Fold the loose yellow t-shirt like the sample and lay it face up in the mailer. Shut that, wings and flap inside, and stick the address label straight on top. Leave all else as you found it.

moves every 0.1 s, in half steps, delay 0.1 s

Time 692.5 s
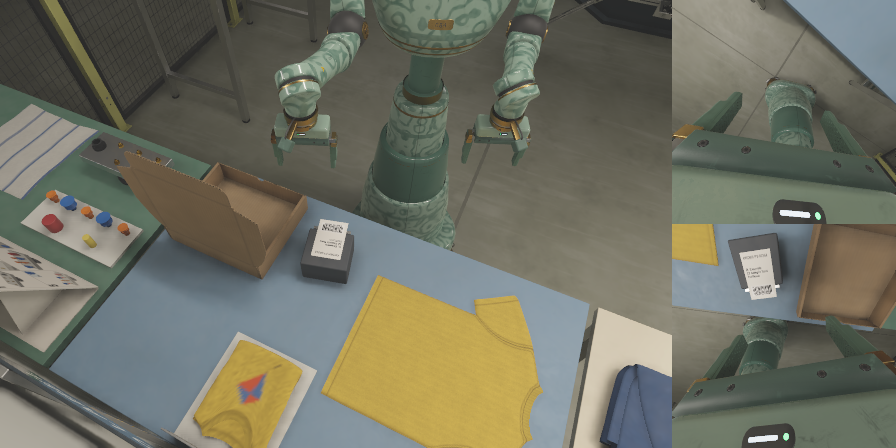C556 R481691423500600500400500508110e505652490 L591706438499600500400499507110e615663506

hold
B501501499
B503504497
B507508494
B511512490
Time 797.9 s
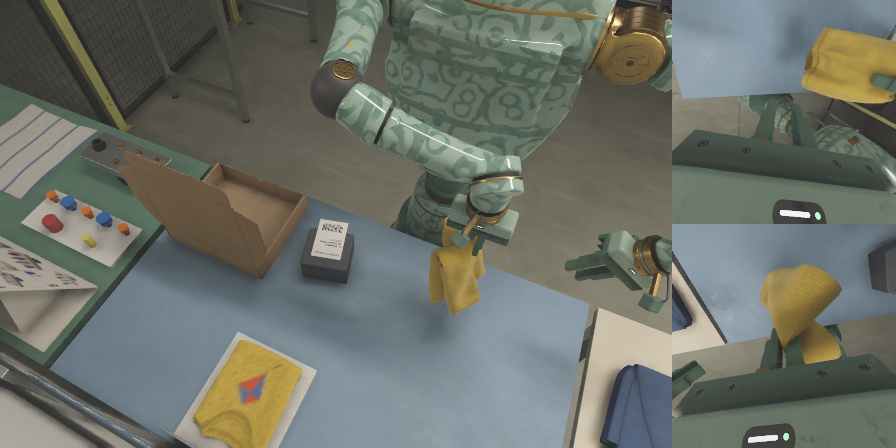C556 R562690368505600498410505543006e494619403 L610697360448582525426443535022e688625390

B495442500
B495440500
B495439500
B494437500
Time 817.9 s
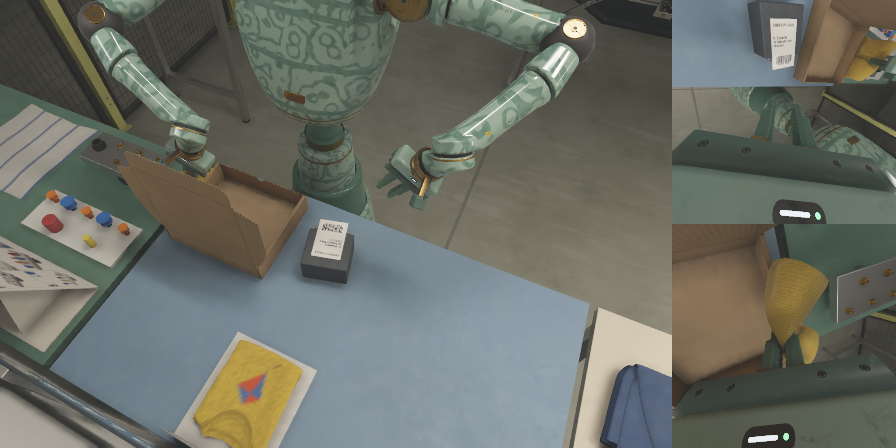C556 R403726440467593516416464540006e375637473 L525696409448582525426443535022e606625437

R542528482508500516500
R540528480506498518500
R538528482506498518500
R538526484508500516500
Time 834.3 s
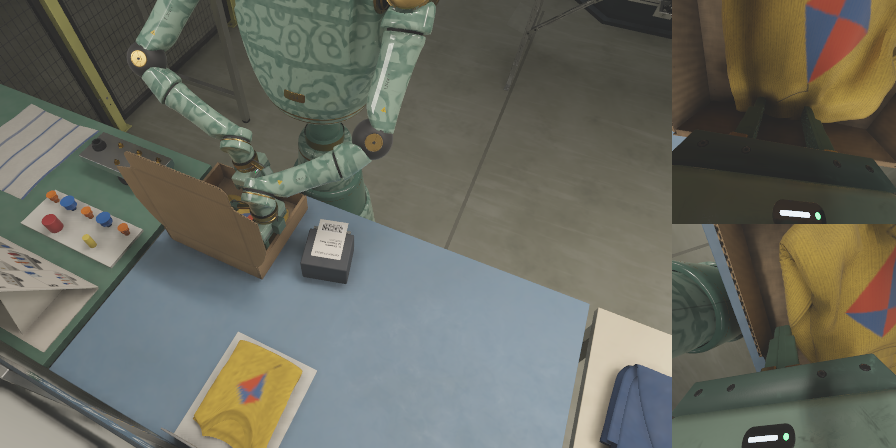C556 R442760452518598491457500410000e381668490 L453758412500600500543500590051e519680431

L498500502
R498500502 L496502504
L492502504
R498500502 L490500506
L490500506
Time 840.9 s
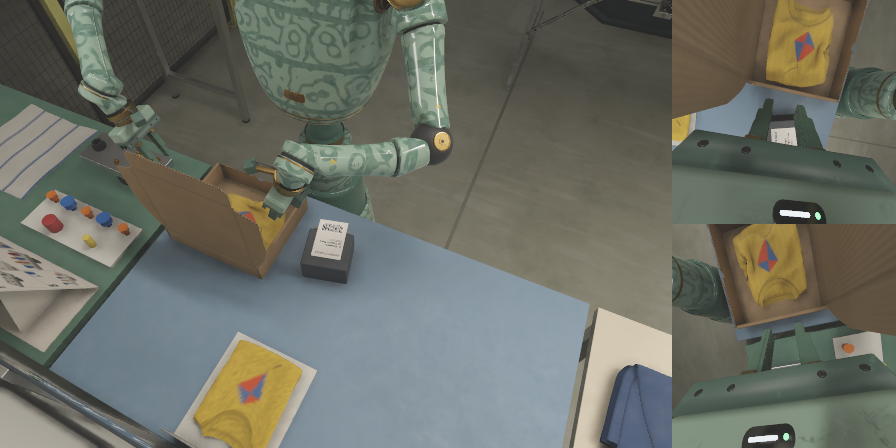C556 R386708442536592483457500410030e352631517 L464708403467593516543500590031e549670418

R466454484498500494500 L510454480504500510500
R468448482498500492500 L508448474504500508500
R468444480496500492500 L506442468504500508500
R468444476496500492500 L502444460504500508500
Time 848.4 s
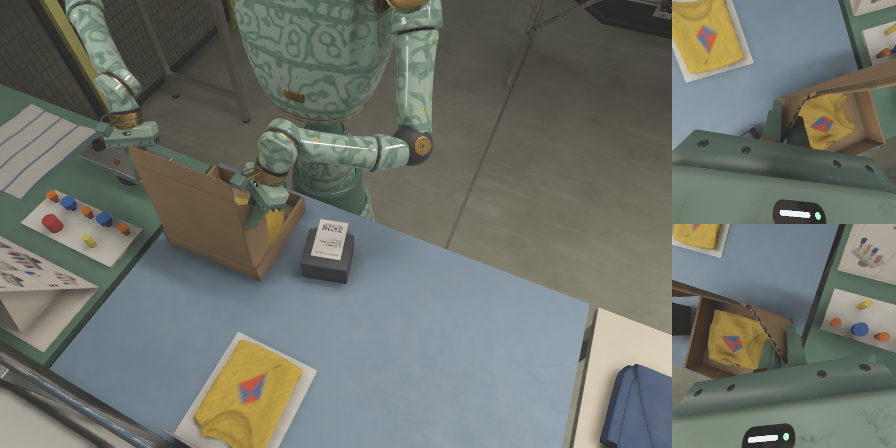C556 R382703422504587450400501494010e353629511 L450703390459587471442500582009e540677424

R504498500500520502500 L496500504500480500500
R508498500500524502500 L496500506498476500500
R510498500500528502500 L496500506498472500500
R510498498500532500500 L494498506500468500500
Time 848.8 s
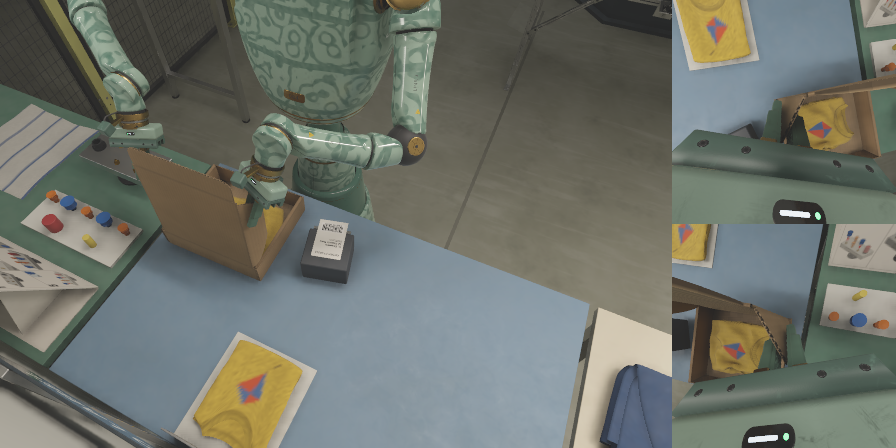C556 R383703422494587450401500511009e353630509 L449703391464586465429500571009e536679426

R510500498500532500500 L492498506500466500500
R510500498500532500500 L492500506500468500500
R510498498500532500500 L494500506500468498500
R510498496500530502500 L494500504498470498500
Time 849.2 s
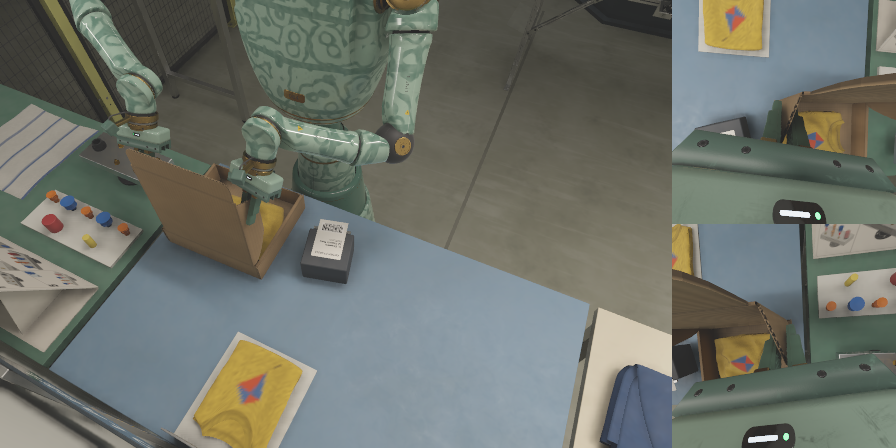C556 R384703422483587453406500534009e355632504 L448703392474587458415499552009e529681430

R508498498500518502500 L494500502498480500500
L498500502
hold
R500498500
hold
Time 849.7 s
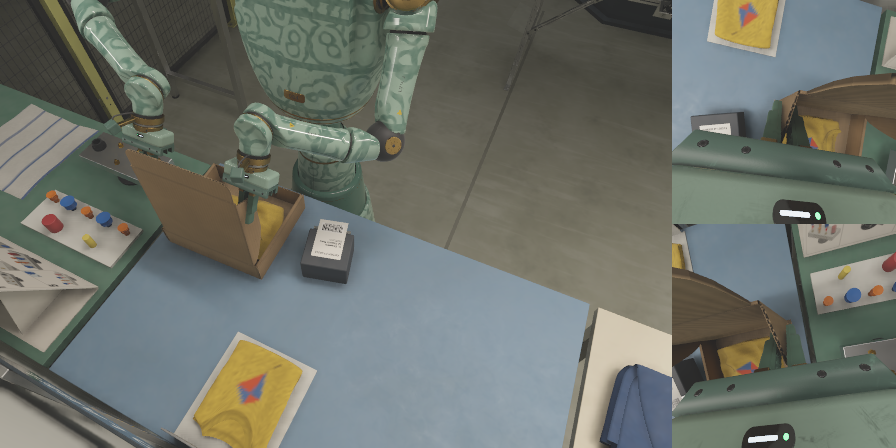C556 R385703422479587454409500541008e356633502 L448703392477586455411500545009e526682432

hold
hold
hold
R504500502500506500500 L498498502500496500500
R506500500500512500500 L498498502500490500500
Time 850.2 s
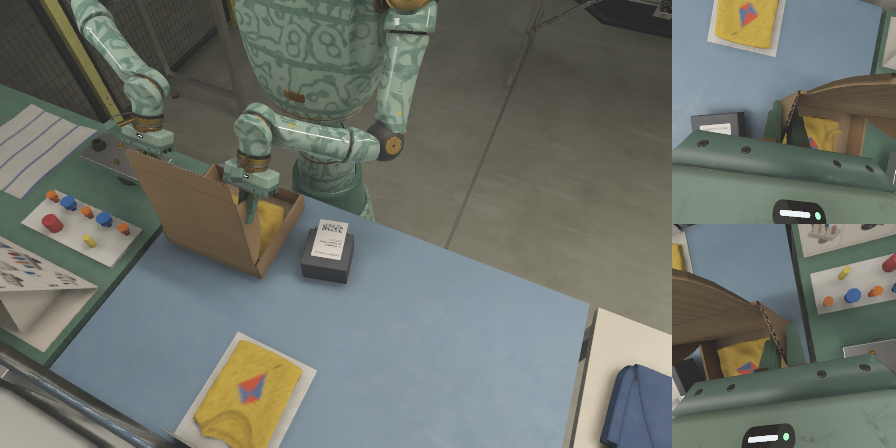C556 R385703422479587455410500543008e356633502 L447703392478586455410500544009e526682432

R508500498500518500500 L496500502500482500500
R508500498500522500500 L494500502500478500500
R508500498500524502500 L492500504500476498500
R508500496500524502500 L492500502500474498500
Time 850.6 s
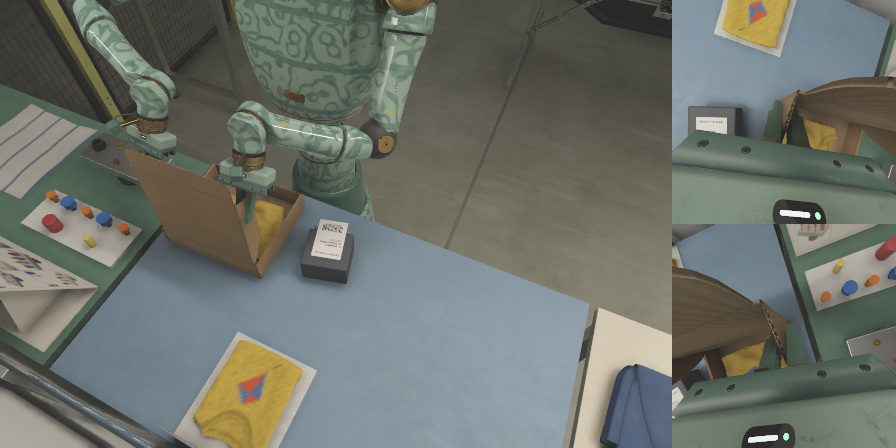C556 R386703421473587458416500554008e357634499 L447703392483587453406499533009e522682434

R506500496500524500500 L494498502500474500500
R506500496500526500500 L494498502500476500500
R506500496500526502500 L492500502498476500500
R506500496500524502500 L492500502498476498500
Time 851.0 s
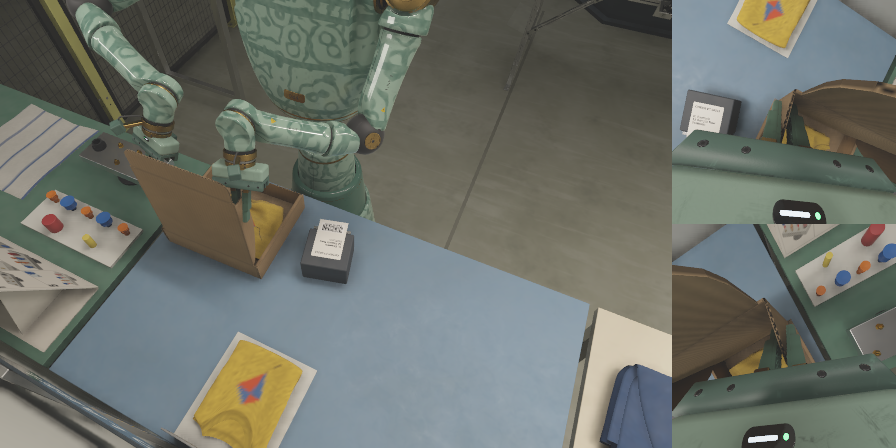C556 R387703420465586464428500570008e361635492 L445703392493587451401499513009e513683439

R504500496500518500500 L494500502500480498500
R504500496500514500500 L494498502500486500500
hold
hold
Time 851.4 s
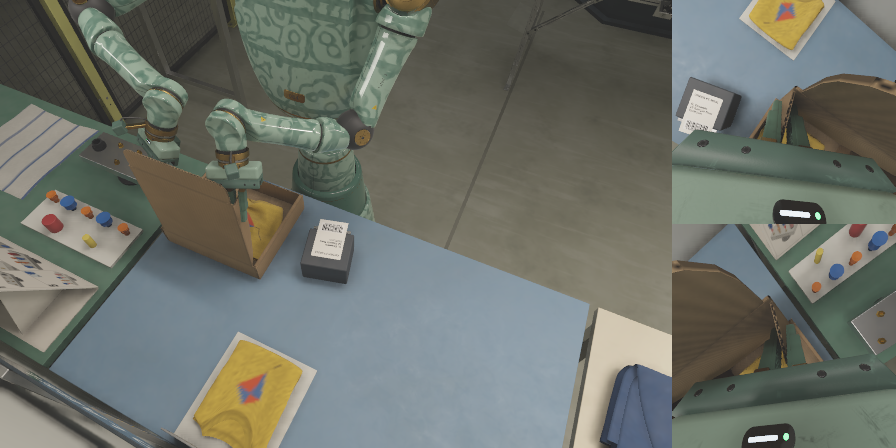C556 R388703419462586467436501577008e362635489 L444703393499587450400500502009e509682442

hold
R500498504502494502531 L500498502498506500532e508498492
R500498506502486502500 L502496504498512498500e516500488
R498496508502480500500 L506494504500520498500
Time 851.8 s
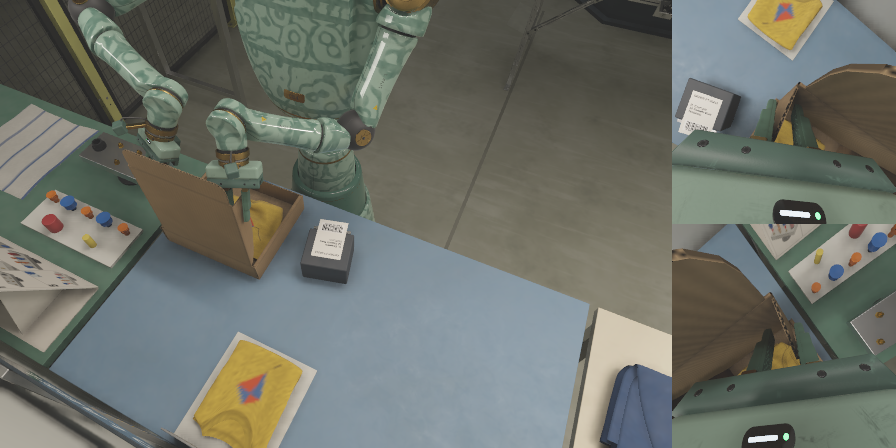C556 R388703420462586467433500574040e362635489 L444703393497587450400500505037e510682441

R498496510502476500500 L508494504500524500500
R498492508500472500500 L508492502500526500500
R498492510500472500500 L508492502500528500500
R496494510500472500500 L510492502500528500500
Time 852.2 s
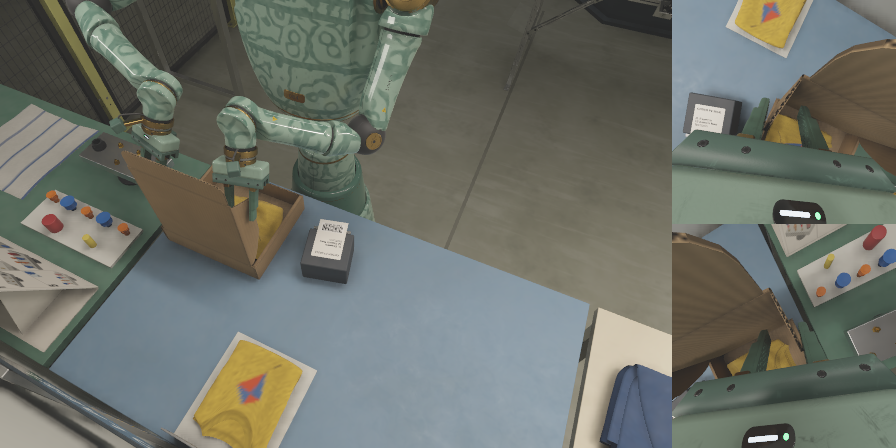C556 R387702421469587461420499561040e359634494 L446701393488586451403500523041e516683438

R496494508500474498500 L510494502500526500500
R496494506500480498500 L508496502500522500500
R498494504500484500500e492488514 L506496500500516500500
Le510496488
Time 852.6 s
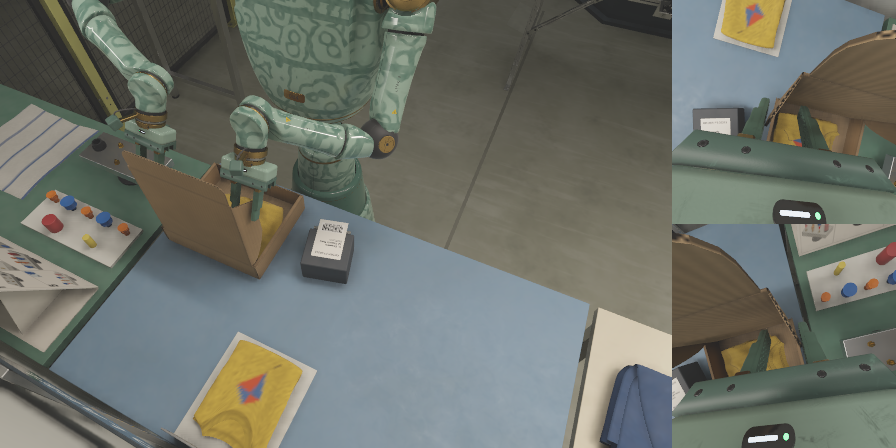C556 R386700423477587456410499544040e356632502 L448700394479586454409500542041e524683434

hold
R500500500500500500500
hold
hold
R502498504 L502498504
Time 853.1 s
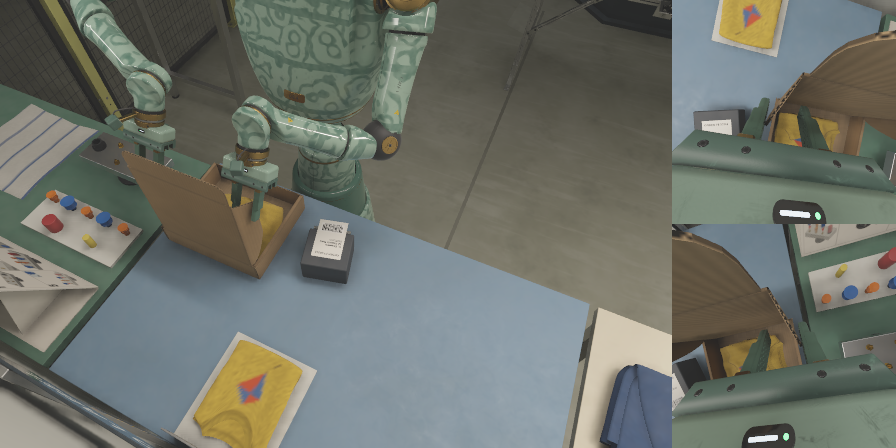C556 R386700423478587455410499543040e356632502 L448700394479586454409500542041e524682433

R504500508 L504498508502502500500
R506500512 L506500514
R508498516 L506500516
R510498514 L504500516
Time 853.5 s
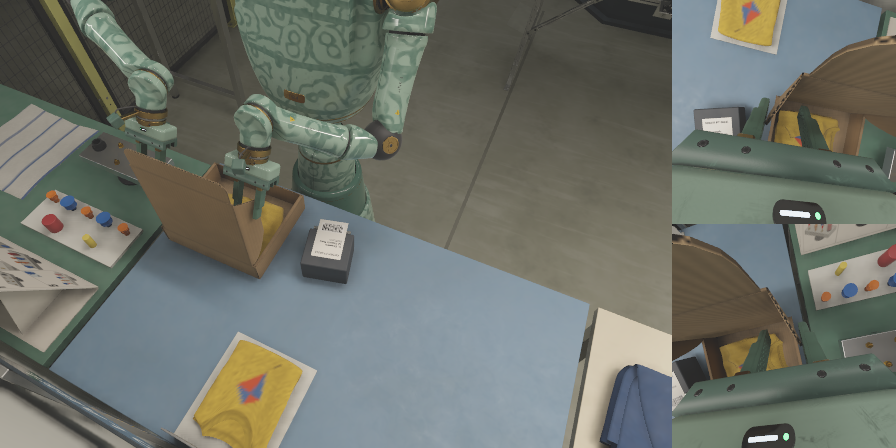C556 R387701425478587455410499543040e355632503 L449700396478587455410500543041e525683434

R510498508498500500500 L502498512
R514500502 L496498510
R516500498 L490500510
R518500494 L486500510
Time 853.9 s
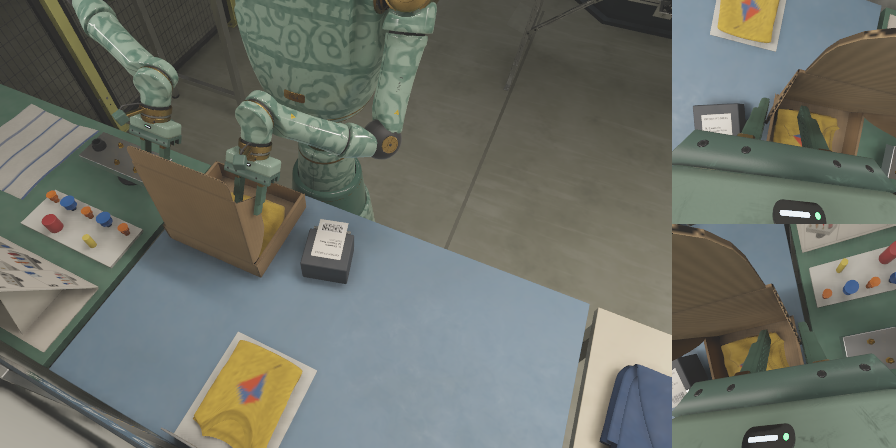C556 R390700426478586455410500543040e356633502 L448700398478587455410500543041e524684436

R518500492 L484500510
R518500490 L484500508
R516500492 L484500506
R516500492 L484500506
